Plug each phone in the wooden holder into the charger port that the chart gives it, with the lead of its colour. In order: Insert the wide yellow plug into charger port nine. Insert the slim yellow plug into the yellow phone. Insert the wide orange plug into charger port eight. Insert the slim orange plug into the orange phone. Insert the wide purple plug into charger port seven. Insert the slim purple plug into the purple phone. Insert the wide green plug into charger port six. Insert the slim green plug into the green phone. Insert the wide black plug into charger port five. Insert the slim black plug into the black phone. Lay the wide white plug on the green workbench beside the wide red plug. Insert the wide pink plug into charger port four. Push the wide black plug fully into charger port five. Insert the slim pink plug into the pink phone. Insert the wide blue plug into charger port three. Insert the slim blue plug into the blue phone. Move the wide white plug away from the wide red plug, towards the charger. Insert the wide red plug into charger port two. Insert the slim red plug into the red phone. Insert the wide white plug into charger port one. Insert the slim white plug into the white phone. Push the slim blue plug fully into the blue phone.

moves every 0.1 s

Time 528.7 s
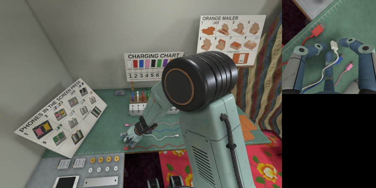C545 R479668314452588499461480590027t500485647i529517647m487508647e527531292

R496494500500499497500
R502492503501498493500
R504492504502497489500
R503493503502497487500
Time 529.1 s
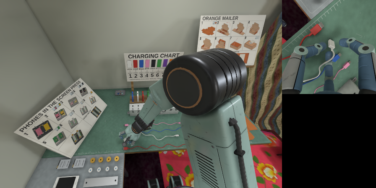C545 R479665315460592499457483589027t500485647i529517647m486508647e527529288

R502494503502497487500
R502494503502496486500
R503494503501496486500
R503495503501497487500
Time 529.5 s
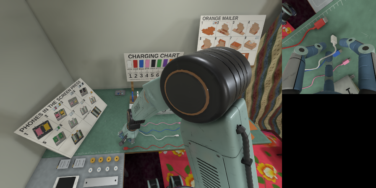C545 R481663316477597499450489586027t500485647i529517647m486508647e525527285

R503496503501498490500
R502498502501499494500
hold
hold
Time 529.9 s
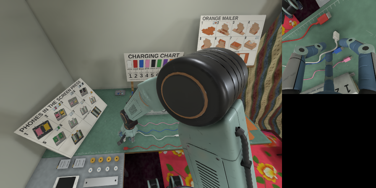C545 R482661317489599500447494584027t500485647i529517647m486508647e523527284

Ri505503500
Ri508504501
Ri508504501
Ri508504500
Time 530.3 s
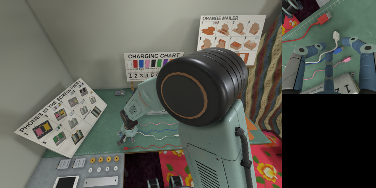C545 R482662317489599500447494584031t500485647i534520647m486508647e523527284

Ri507504500
Ri506504499
Ri504503499
hold
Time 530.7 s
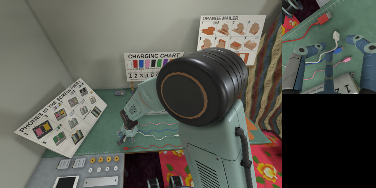C545 R482662317489599500447494584037t500485647i542525647m486508647e523527284

hold
R504504497i501500500
R508508494
R510511493
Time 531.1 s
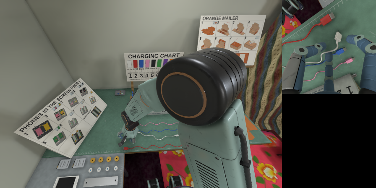C545 R484663316489599500447494584038t500485647i544525647m486508647e523527284

R510511492
R510510492
R508509494
R505505497
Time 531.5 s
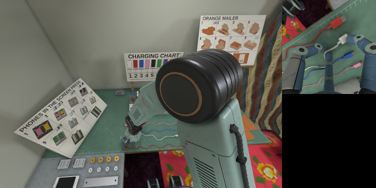C545 R488668313489599500447494584038t500485647i544525647m486508647e523528286

R502502499
hold
hold
hold
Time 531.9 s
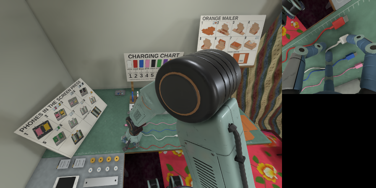C545 R488668312489599500447494584038t500485647i544525647m486508647e523528286

hold
R500495501
R500490503
R500484505
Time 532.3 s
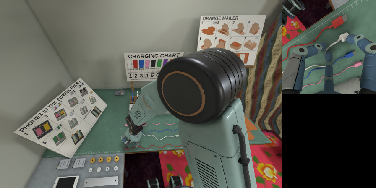C545 R488666313489599500447494584038t500485647i544525647m486508647e524527285

R500481505
R499487503
R499495501
hold
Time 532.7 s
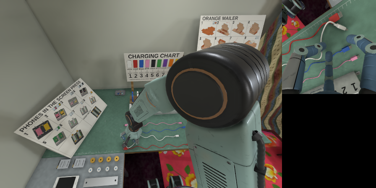C545 R488661314489599500447494584038t500485647i544525647m486508647e527524282

hold
hold
R500488500t500491500i477487500m493504500
R500477503
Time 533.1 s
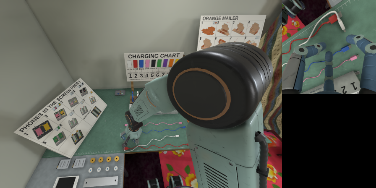C545 R488659314489599500447494584037t500483647i540523647m485508647e528523280

R496475516
R492478530
R489487541499500499500
R488498547
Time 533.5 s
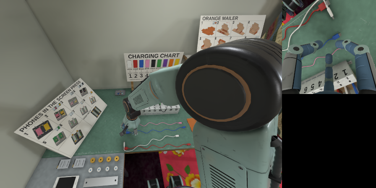C545 R485650326489599499447495584032t500476647i521512647m480512647e529523281

R487505548
R488510544
R492520529
R497527512501500500500
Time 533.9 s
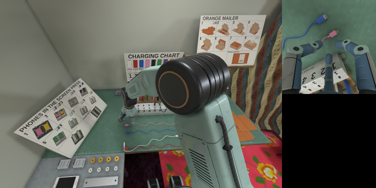C545 R481654343490599498447496584032t500476647i521512647m479512647e524533292

R499525503
R500517500
R500509500
hold
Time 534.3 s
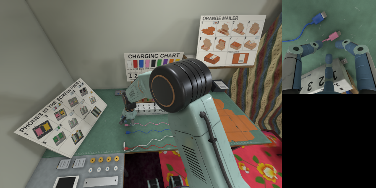C545 R480662344490599499447495584032t500476647i521512647m479512647e521537296

hold
hold
Rt500504501i504502500m503498501
hold
Rt500505500m503498500
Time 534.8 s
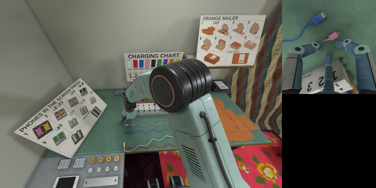C545 R480662344490599499446495584031t500478648i523513647m481511648e521537296

Rt500506499i504503500m505497499
Ri504503500
Ri504503500m504498499
hold
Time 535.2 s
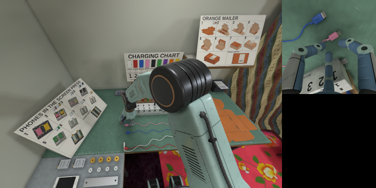C545 R480662344490599499447495584027t500484647i527516647m485508647e521537296

Ri502501500
Ri501500500
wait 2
R500507496500503500500
R500514493500506501500
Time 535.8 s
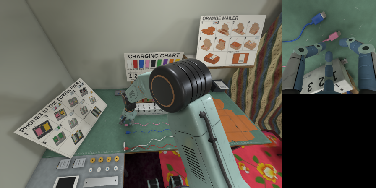C545 R480663344490599499448495585027t500484647i529517647m486508647e521537296

R500516494500505501500
R501513497
R501511499500501500500
R500508500
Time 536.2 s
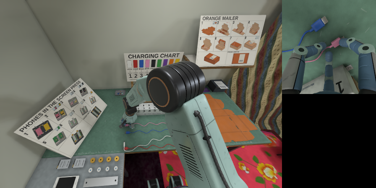C545 R481669342489599500452495588027t500484647i529517647m487508647e520540298

R498504500
R498503500
R497503500
R497503500
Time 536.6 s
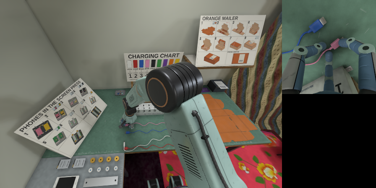C545 R480670342488599500452494588026t500484647i528516646m487508647e519540299

R498503500500500499500
hold
hold
Rt500501500
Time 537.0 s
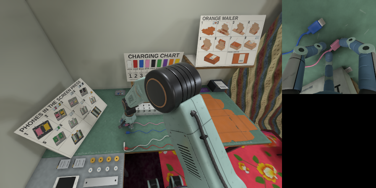C545 R479671342489599500452495588027t500484647i529516646m487508647e519541299

R500502500
hold
hold
Rt500505500m504498500
hold
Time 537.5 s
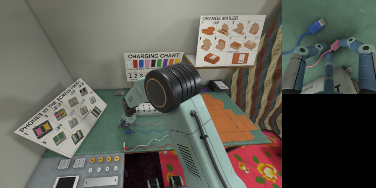C545 R479671342489599500452495588024t500487647i529517646m488507647e519541299

Ri501500501
Rt500501500m505497498
Rt500502500m505497498
hold
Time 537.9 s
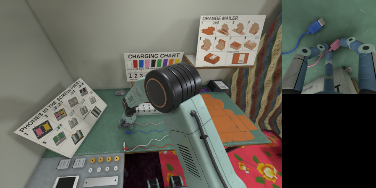C545 R479671342489599500452494588020t500490647i530516646m491505646e519541299

Rt500502500
Rt500502500i500501500m503499499
R500502500
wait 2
R499502501t500506500i496498500m499500500
R497502501
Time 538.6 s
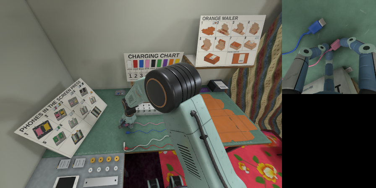C545 R479671342489599500452495588019t500492647i530517646m491506647e519541299

R496502500t500506499
R496502500t500506499i496498500
R496502500t500502499i496498500
hold
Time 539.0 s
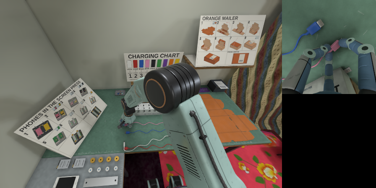C545 R478670342489599500452495588017t500496648i528516647m489507647e518541299

R497501501i496497500
R497500500i496497500
R498498500i495497500
R499496500
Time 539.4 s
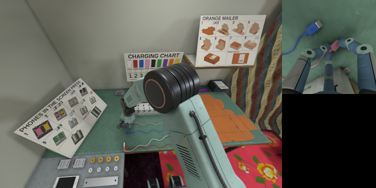C545 R477670342489599500452495588016t500495648i527515647m489506647e518541298

R499493500i495497499
R500491500500500499500t500504498m505498498
R501492500500500494500t500509496i490494496m510495495
R501495500500500489500t500512493i485491493m515492491
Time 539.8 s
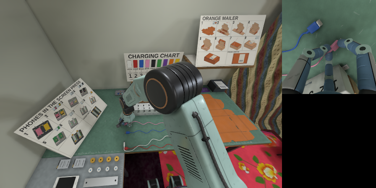C545 R477667342493600500452496588014t500496647i525515647m490506647e518540297

R501496500500500483500t500513493i484490493m515491491
R502495500500500479500t500510494i486491494m512492493
R503495500500500477500t500509495i485490494m512492493
R504495500500500476500t500509495i485490493
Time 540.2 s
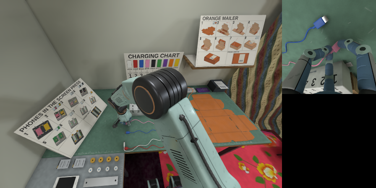C545 R479665342517599500453508588010t500499645i525516647m493505646e510544296

R504496500500500476500m512492492
R504498500500501477500
R505500499499501477500
R506502499499500477500
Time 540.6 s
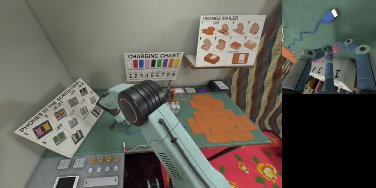C545 R482663342553585498460527588009t500500645i524516647m493505646e500555298

R505503500500500480500
R504502500500500485500
R502501499500500492500t500507496i487490494m510493494
R501501499500499497500t500506497i488491495m509494495
